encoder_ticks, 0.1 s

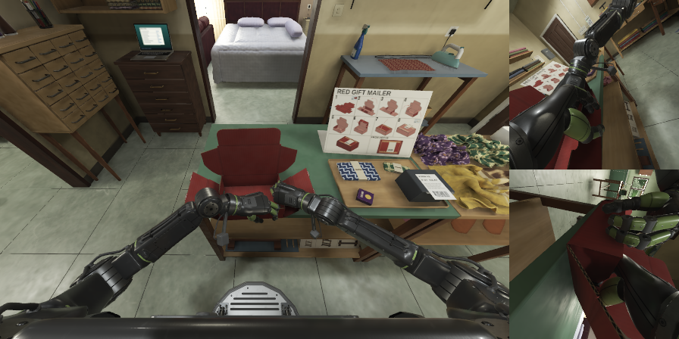R joints 22 46 -53 112 24 -22 -47, 486 -99 845, 86 5 -50, -4 100 3, 0, tips 15 37 124, 23 49 125, 7 51 125, -10 43 56, -22 42 51. L joints 22 27 -47 114 61 -52 -29, 358 -43 851, 8 -36 -93, -20 91 -37, 30, tips 15 -24 125, 24 -69 126, 6 -69 125, -10 -40 66, -22 -39 60. Torso joints 434. Base. Head 0 49. Camera 99 -1 1400, 66 0 -75, 0 -100 0
2297,2566,1445,3325,2319,1795,1510,0,15,37,124,23,49,125,7,51,125,-10,43,56,-22,42,51,2296,2359,1509,3343,2738,1453,1722,30,15,-24,125,24,-69,126,6,-69,125,-10,-40,66,-22,-39,60,434,0,0,2048,2048,2603

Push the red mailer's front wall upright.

2297,2566,1444,3325,2319,1794,1510,0,18,52,119,21,43,123,6,47,123,-11,42,56,-22,42,51,2295,2359,1510,3344,2736,1454,1723,30,15,-24,124,24,-70,125,6,-70,126,-10,-40,66,-21,-39,60,434,0,0,2048,2048,2603
